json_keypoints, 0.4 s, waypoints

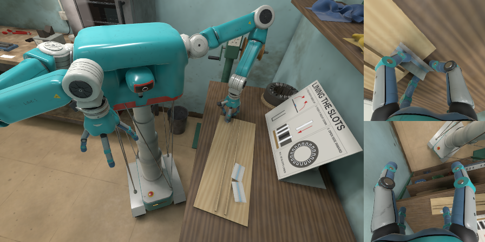R 401 -124 1185, 0 0 -100, 0 100 0, 126, tips 0 -73 123, 72 0 123, 0 72 123, -72 0 123. L 144 474 924, -3 5 -100, -60 -80 -2, 28, tips 0 22 124, 42 0 122, 0 -20 124, -101 0 103. Base. Camera 767 -35 1605, -66 24 -71, 31 95 3
{"right": {"points": [401.5, -124.2, 1304.6, 401.2, -197.5, 1184.8, 401.2, -51.4, 1184.4], "thumb": [0.0, -72.6, 123.2], "index": [72.4, 0.0, 123.3], "middle": [0.0, 72.4, 123.3], "ring": [-72.4, 0.0, 123.3]}, "left": {"points": [147.3, 468.0, 1043.7, 129.5, 454.3, 923.3, 158.4, 493.1, 924.4], "thumb": [0.0, 22.0, 123.6], "index": [42.0, 0.0, 121.9], "middle": [0.0, -19.8, 123.9], "ring": [-101.5, 0.0, 103.3]}, "base": [0.0, 0.0, 0.000]}

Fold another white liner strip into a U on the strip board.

{"right": {"points": [401.5, -123.8, 1304.6, 401.1, -197.2, 1184.8, 401.1, -51.1, 1184.5], "thumb": [0.0, -72.5, 123.2], "index": [72.3, 0.0, 123.3], "middle": [0.0, 72.3, 123.3], "ring": [-72.3, 0.0, 123.3]}, "left": {"points": [154.1, 455.6, 1045.2, 129.6, 455.6, 925.5, 157.7, 492.9, 928.9], "thumb": [0.0, 21.1, 122.6], "index": [41.2, 2.0, 122.4], "middle": [0.0, -19.4, 123.2], "ring": [-101.9, 0.0, 102.9]}, "base": [0.0, 0.1, 0.000]}
